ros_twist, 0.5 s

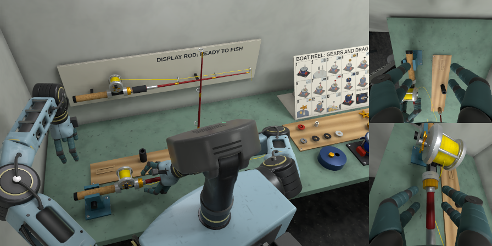R 407 -7 104, 52 53 -67, 85 -28 44, 43, tips 19 -30 131, 19 29 131, -19 30 131, -19 -30 131. L 566 189 250, 0 1 -100, 95 -30 0, 75, tips 18 46 131, 19 -45 131, -19 -46 131, -19 46 131. Base. Camera -177 228 995, 60 -39 -70, -54 -84 0

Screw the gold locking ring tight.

right_twist: {linear: {x: 0.010, y: 0.011, z: -0.014}, angular: {x: 0.00, y: 0.00, z: 0.00}}
right_gripper: {position: 0.043}
right_thumb: {thumb_x: 0.000, thumb_y: 0.002, thumb_z: 0.001}
right_index: {index_x: 0.000, index_y: 0.000, index_z: 0.000}
right_middle: {middle_x: 0.000, middle_y: 0.000, middle_z: 0.000}
right_ring: {ring_x: 0.000, ring_y: 0.000, ring_z: 0.000}
left_twist: {linear: {x: 0.000, y: 0.000, z: 0.000}, angular: {x: 0.00, y: 0.00, z: 0.00}}
left_gripper: {position: 0.075}
left_thumb: {thumb_x: 0.000, thumb_y: 0.000, thumb_z: 0.000}
left_index: {index_x: 0.000, index_y: 0.000, index_z: 0.000}
left_middle: {middle_x: 0.000, middle_y: 0.000, middle_z: 0.000}
left_ring: {ring_x: 0.000, ring_y: 0.000, ring_z: 0.000}
cmd_vel: {linear: {x: 0.000, y: 0.000}, angular: {z: 0.000}}
